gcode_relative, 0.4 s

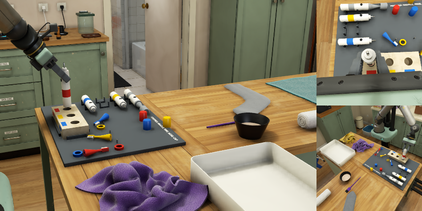R 352 537 158, 63 3 -78, 4 -100 0, 26. Base. Camera 142 -773 524, 36 87 -34, 92 -38 0

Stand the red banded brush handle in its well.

G91 G1 X-0.9 Y0.4 Z-10.2 A-0.4 B0.1 C0.1 S1.3
